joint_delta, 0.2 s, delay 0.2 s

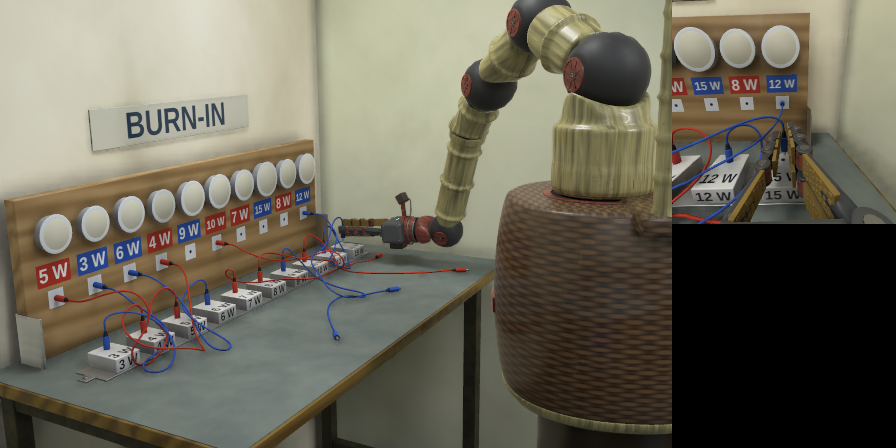R joints 64 67 43 44 132 67 18, 559 -659 855, 93 -35 -8, -35 -94 1, 10. Torso joints 332. Base. Camera 238 1284 1309, 17 -96 -22, -98 -17 -3

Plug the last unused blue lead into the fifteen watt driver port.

R497491559432497486509490 T496 B500500500
